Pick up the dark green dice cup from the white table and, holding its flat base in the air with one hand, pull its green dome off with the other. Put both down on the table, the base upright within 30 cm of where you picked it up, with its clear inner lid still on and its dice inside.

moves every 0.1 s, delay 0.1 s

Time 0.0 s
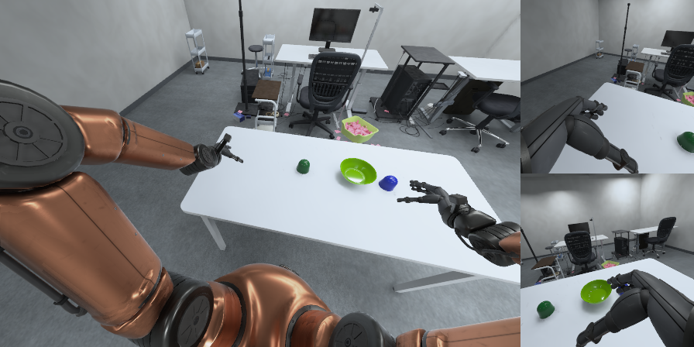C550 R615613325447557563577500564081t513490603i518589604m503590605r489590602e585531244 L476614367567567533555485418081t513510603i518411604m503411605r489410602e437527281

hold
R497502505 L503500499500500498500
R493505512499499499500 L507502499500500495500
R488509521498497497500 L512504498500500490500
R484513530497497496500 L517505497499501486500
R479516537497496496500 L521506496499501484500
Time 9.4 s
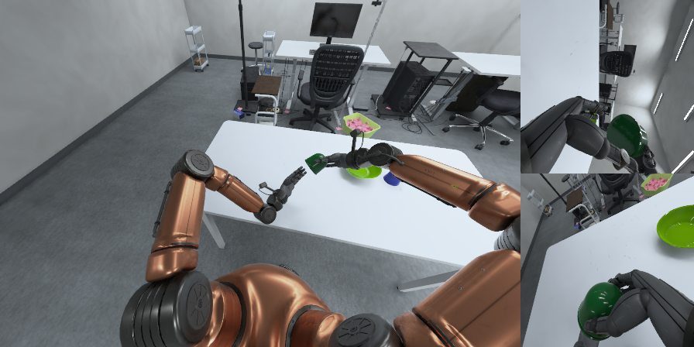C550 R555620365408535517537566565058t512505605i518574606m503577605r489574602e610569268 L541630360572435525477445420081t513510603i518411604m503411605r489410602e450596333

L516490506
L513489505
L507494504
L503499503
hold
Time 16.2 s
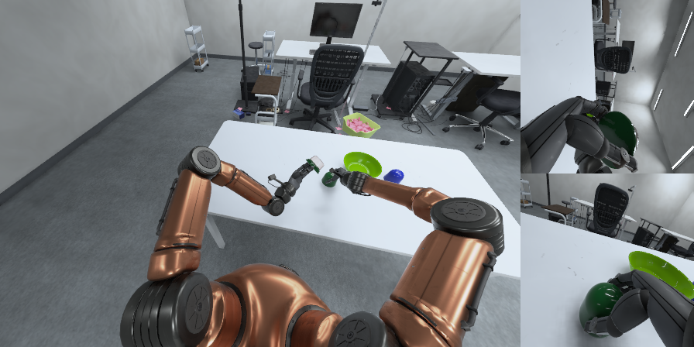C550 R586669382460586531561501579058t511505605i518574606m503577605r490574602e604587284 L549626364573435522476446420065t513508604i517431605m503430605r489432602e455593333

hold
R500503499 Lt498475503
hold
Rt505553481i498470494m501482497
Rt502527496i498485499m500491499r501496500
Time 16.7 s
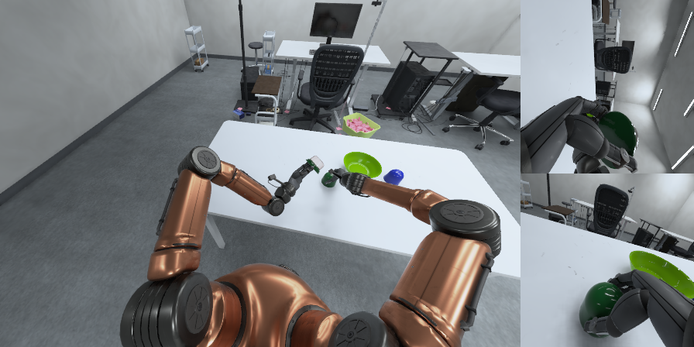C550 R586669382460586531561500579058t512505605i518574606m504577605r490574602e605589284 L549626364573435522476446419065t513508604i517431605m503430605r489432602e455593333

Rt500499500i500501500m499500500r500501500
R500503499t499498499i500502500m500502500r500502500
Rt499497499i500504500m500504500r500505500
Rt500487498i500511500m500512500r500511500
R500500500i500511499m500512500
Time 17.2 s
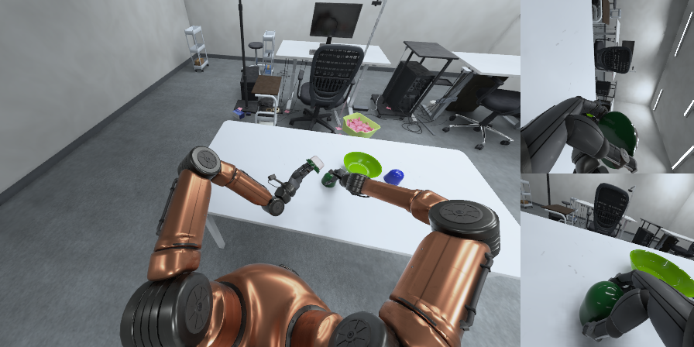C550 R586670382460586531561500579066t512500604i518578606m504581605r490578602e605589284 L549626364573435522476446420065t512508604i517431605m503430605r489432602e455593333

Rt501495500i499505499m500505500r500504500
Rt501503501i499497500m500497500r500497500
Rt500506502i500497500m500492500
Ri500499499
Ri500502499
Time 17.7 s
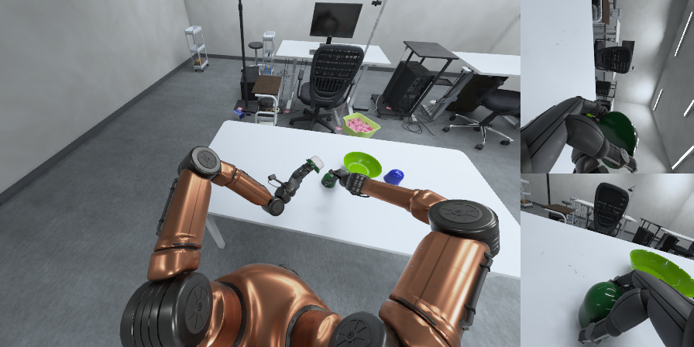C550 R586670382460586531561501579074t512495604i518580607m504584605r490582602e605589284 L549626364573435522476446420065t512508604i517431605m503430605r489432602e455593333

Ri500503498
Rt500501500i500504498
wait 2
Ri500503498
Ri500503498 Lt499476503
Rt500504501i500505499m500499500
Rt501518501i500498500m500495500
Rt501530499i500490501m500491499
R501494499t501521500i500491502m500495500r500501500
R503486497t500503501i500501500m500501501r500504500
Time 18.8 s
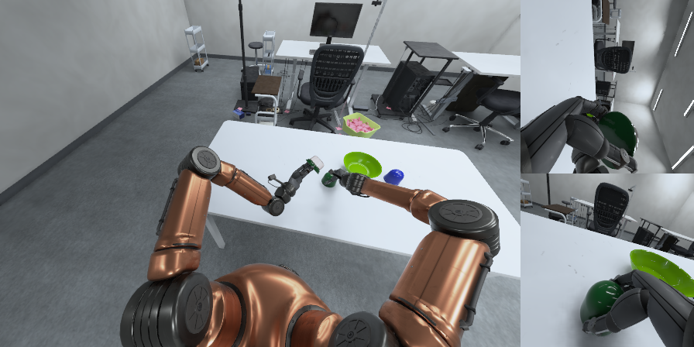C550 R586670382460586531561501579062t513505606i517579607m503580605r490582602e605589284 L549626364573435522476446420065t512509604i517432605m503430605r489432602e455593333

R504474495500500501500t500488499i500508498m500508500r500507500
R504464492499500504500t500485498i500508498m500509500r500507500e496463492
R502465491497500506500t500485496i500508497e488457496
R499474491496500507500t500493498i500503499e480458502
R497479494497501507500e489475498
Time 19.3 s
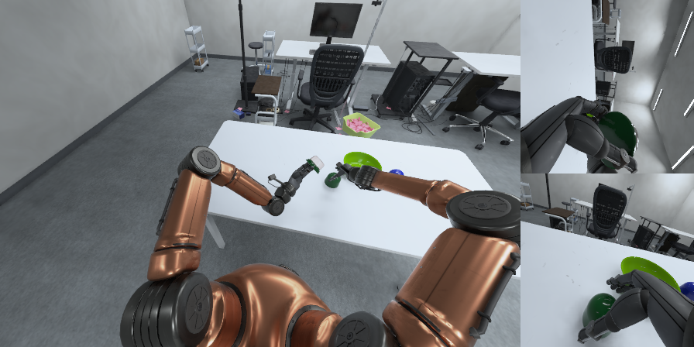C550 R588657379455585529561505579081t513492604i518587605m503589606r490590602e602574282 L549626364573435522476446419065t512509604i517432605m503430605r489432602e455593333

R496481495498501507500e510498486
R495481492496500509500e521509480
R491475490495500513500e522511478
R487472488494500516500
R486471487493499517500
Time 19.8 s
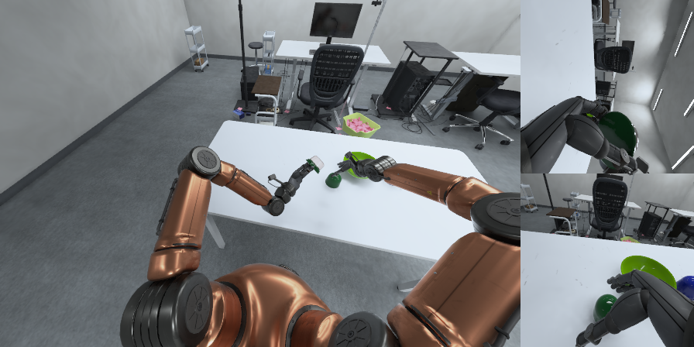C550 R584645375442578525560520577081t513489603i518589604m503590605r490591602e606571275 L549626364573435522476446419065t512509604i517432605m503430605r489432602e455593333

R487470487494499517500
R487471488494500517500
R486471488493500517500
R487471488493500517500
R488472488494500516500
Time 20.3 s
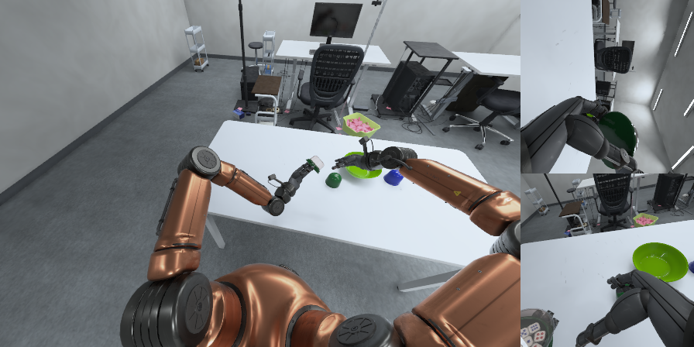C550 R577628368420558516549547574081t513489603i518589604m503590605r490591602e612574267 L549626364573435522476446420065t512509604i517432605m503430605r489432602e455593333

R489475489494500515500
R489479490495500513500
R492484493496500510500
R495490495497500506500
hold
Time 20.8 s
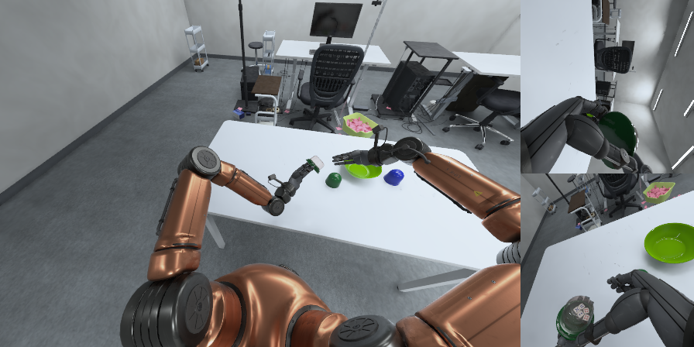C550 R570615363408537512535564568081t513489603i518589604m503590605r490591602e614576263 L549626364573435522476446420065t512509604i517432605m503430605r489432602e455593333

hold
R500499500
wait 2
R494504501500500501500t500506501i500497501m500496500r500496500
R488508502500500502500t500508501i500495501m500495500r500495500
R482511503499500503500r500495500
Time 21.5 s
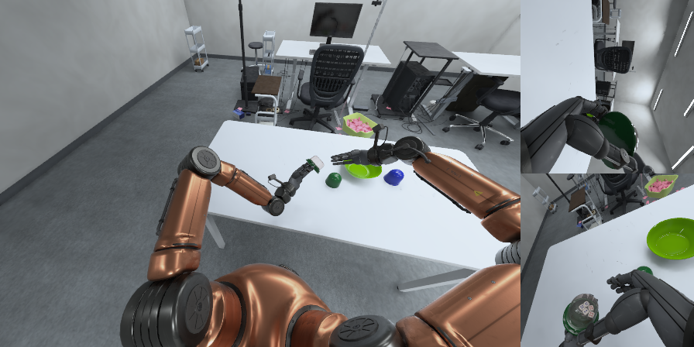C550 R568615363407534512533566568081t513493604i517587605m503587605r490588602e614576263 L549626364573435522476446419065t512509604i517432605m503430605r489432602e455593333

R479512503499500503500i500495500m500496500r500495500e497503509 Lt500476503i500512499
R479512502499500503500t500503501i500499501m500499500e497502508
R482508502t500508501i500496501m500498500
R486506501t499500500i500498500m500498500
R488503501t500498500i500500499
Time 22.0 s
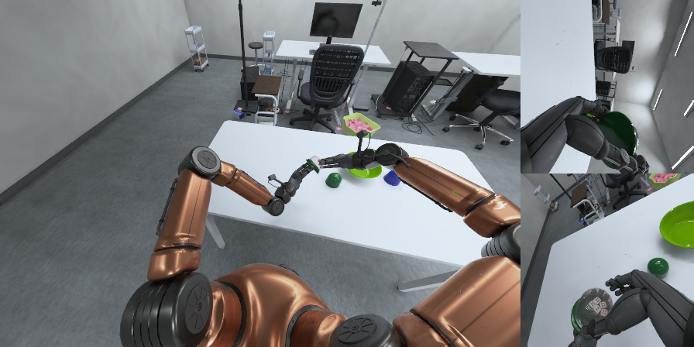C550 R558621364405530511530568567068t513501605i517581607m503583605r490582602e613578267 L549626364573435522476446420065t513509604i518432605m504430605r489432602e455593333

R493502500i500502499
R498500500i500504498m500499500
Ri500503499
Rt500503500i500505498m500495500r500495500
hold
Rm500495500r499495500
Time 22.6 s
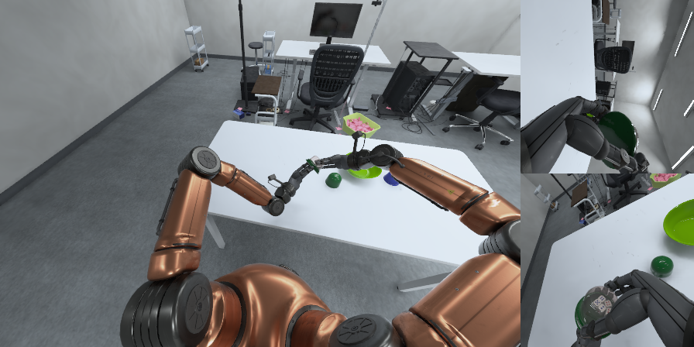C550 R556622365405531511530568567068t513498605i517578607m503580605r490581602e613578268 L549626364573435522476446420065t513509604i518432605m504430605r489432602e455593333

Rt500503500m500495500r499495500
Rm500495500r500495500
Rt500503500m500495500r500495500
Ri501508498m500495500r500495500
Rt500502500m500495500r500495500
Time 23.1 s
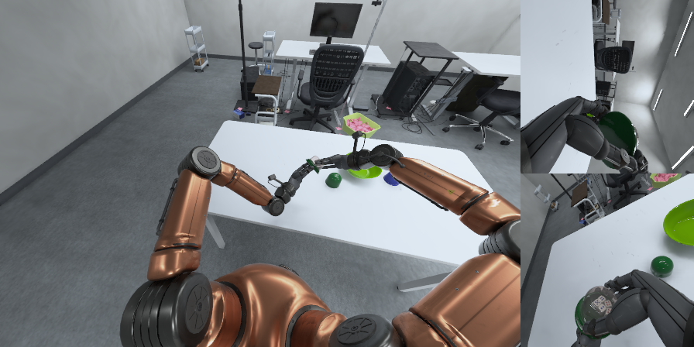C550 R556621365405531511530568567060t513503605i517579607m504572605r489572602e613578268 L549626364573435522476446420065t513509604i518432605m504430605r489432602e455593333

Rt500500499i500505499m500499500r500503500
Rt500506500i500498500m500499499
Rt500512500i500494502m500497499
Rt500513500i500494502m500496499
Rt500514499i500494501m500493499r500499500 Lt501476503i498512499
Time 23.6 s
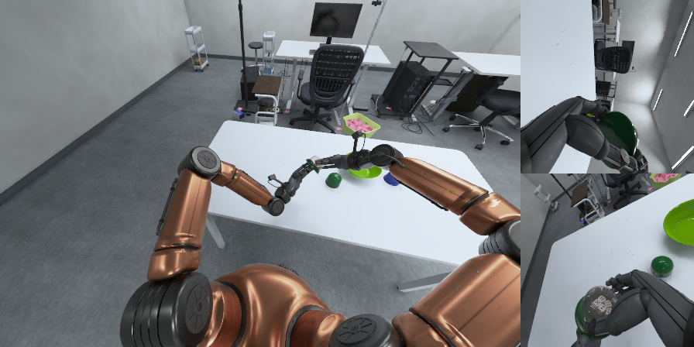C550 R556621365405531511530568567059t513505605i518583606m504571605r489573602e613578268 L549626364573435522476446420065t513509604i518432605m504430605r489432602e455593333

Rt500512499m500492499r500498500
Ri500498500
Rm500491499
Rt500512499
Ri500502499 Lt500482503i499510499m500505499r501503500
Lt500494502i500503500m500502500r500501500
Lt500501500i500499500m500499500r500499500
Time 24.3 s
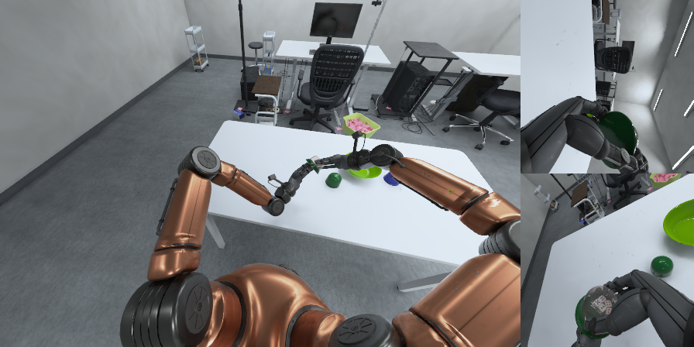C550 R556621365405531511530568567054t513506604i517575608m503571605r489572602e613578268 L549626364573435522476446420065t514509604i517431605m503430605r489432602e455593333

Lt500503499i500497500m500497500r500497500
Lt500503499i500495500m500495500r500495500
Rt499513499m501492499 Lt500501499i500481498m501479499r500478499
Lt499500500i500484499m500482500r500481500
Lt499499500m500489499
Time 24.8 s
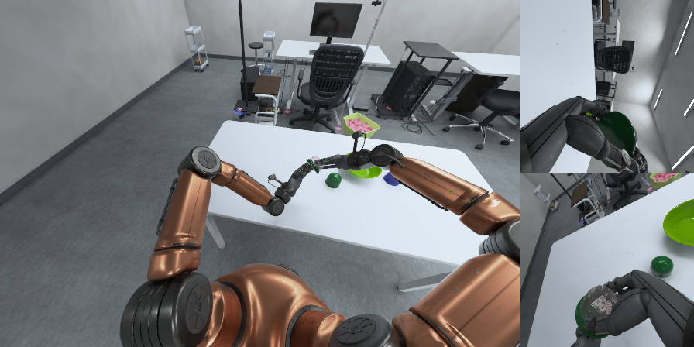C550 R556622365405531511530568567054t513506604i517575608m503571605r489572602e613578268 L549626364573435522476446419078t514512603i517422606m503421606r489423603e455593333

Li500497500m500498500
hold
hold
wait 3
R501499500 L498500499
R505498504501500498500 L492504497
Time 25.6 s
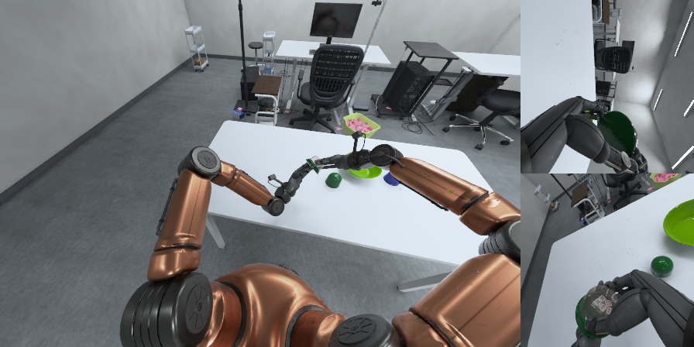C550 R556622365405531511530568567054t513507604i517575608m503571606r489572602e613578268 L549626364573435522476446420081t513511603i517412605m503410605r489410602e455593333

R510498508501500496500 L484507495
R508505515502501492500 L473507491
R503514521503501488500 L464504488
R500518525504501485500 L461502487
R501521527504502483500 L463500487
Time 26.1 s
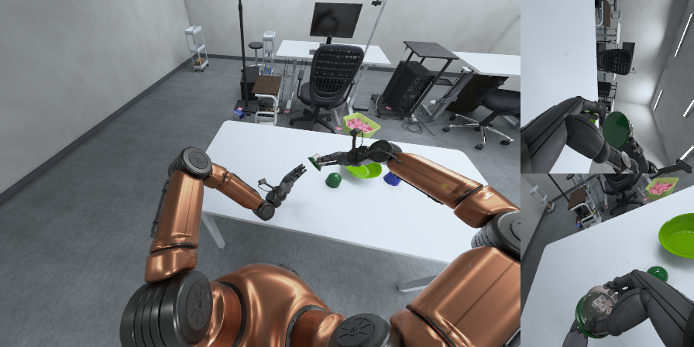C550 R559624371410541513538563568054t513507604i517575608m503572606r489572602e610577273 L538629360573435522476446420081t513511603i517412605m503410605r489410602e447593332

R501522527504502482500 L471500489
R501522527504502483500 L480500493
R501522527504502483500 L490499497
R501522528504502482500e469494527 L497500498
R500521528504502482500e466496527
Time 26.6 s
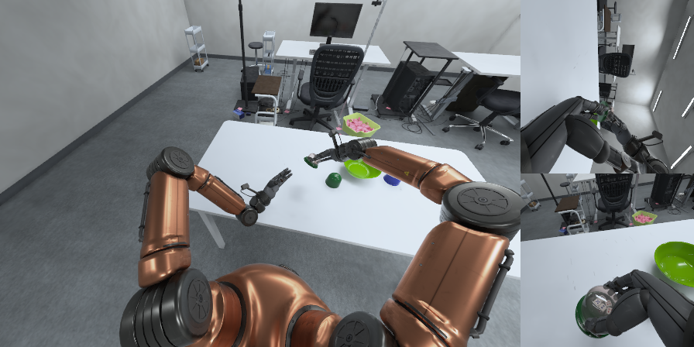C550 R560637386427566519557543570054t513507604i517575608m503572606r489572602e598574287 L524629356573435522476446420081t513511603i517412605m503410605r489410602e437591330

R500521527504502483500 L500500500
R500522527504502483500
R501522528504502483500
R500522528504502483500
R500523526504502483500
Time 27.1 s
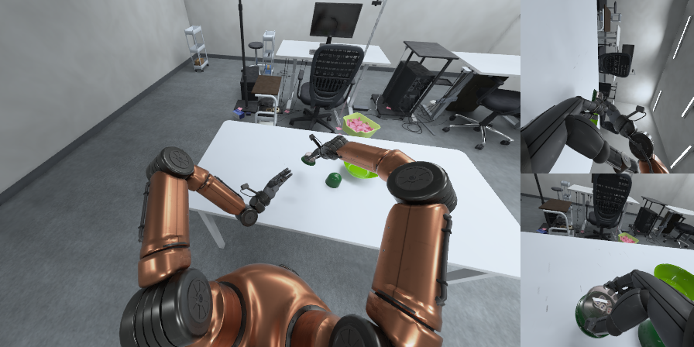C550 R561650401452584526569518571054t513507604i517575608m503572606r489572602e580577301 L524629356573435522476446419081t513511603i517412605m503410605r489410602e437591330

R499525520504502486500
R499528513503501491500
R500527507501501496500
R501523502
R500516500
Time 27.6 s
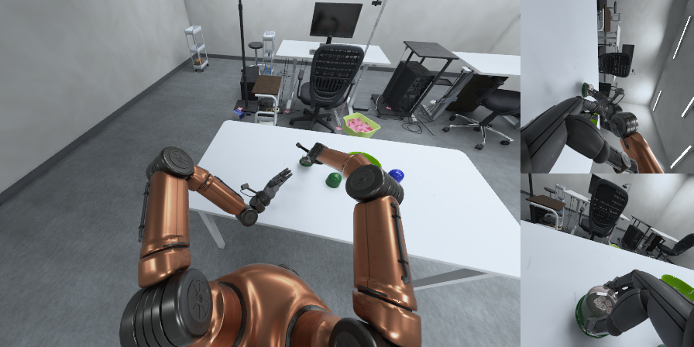C550 R562664411471591531572500569054t513507604i517576608m503572606r489572602e567589309 L524629356573435522476446420081t513511603i517412605m503410605r489410602e437591330

R500511499
Rt499512500
hold
hold
hold
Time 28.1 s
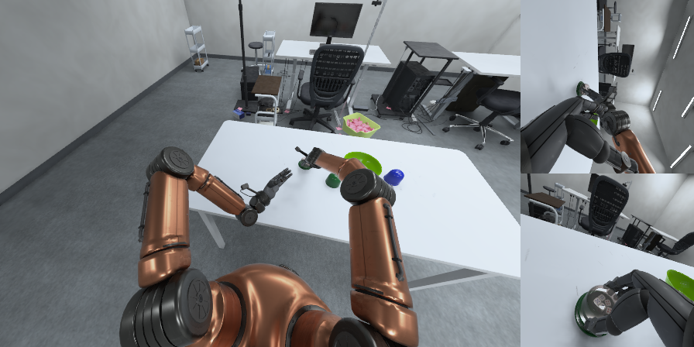C550 R562669411471591531572499569054t513507605i517576608m503572606r489572602e566593310 L524629356573435522476446419081t513511603i517412605m503410605r489410602e437591330

hold
Rt499508500m500494499
Rt500502500i500501500m500498500
Rt500498500m500501500r500502500
Rt500497500i500502500m500503500r500503500
R500500500r500503500
Ri500499500
